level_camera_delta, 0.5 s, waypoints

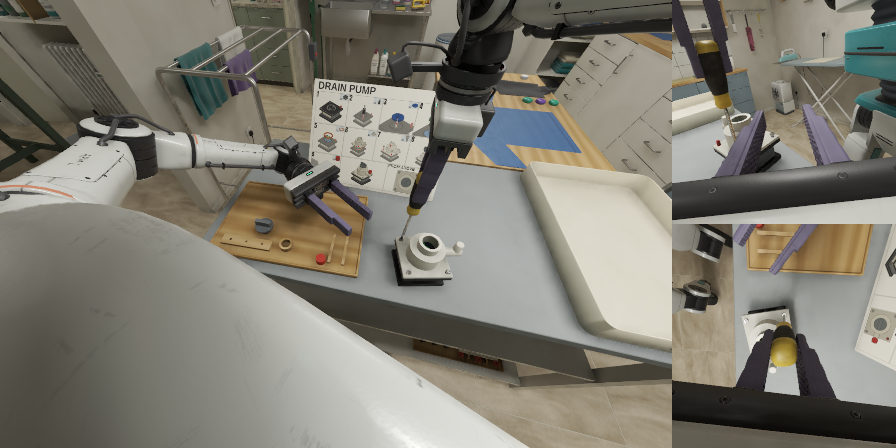R 159 291 306, 0 100 1, 28 -1 96, 29. L 43 362 289, 68 5 -73, -74 0 -68, 50. Base. Head 32 52. Camera 526, 0 79 61, 100 0 0

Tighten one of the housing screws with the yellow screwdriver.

R501497499499424500490 L500500500
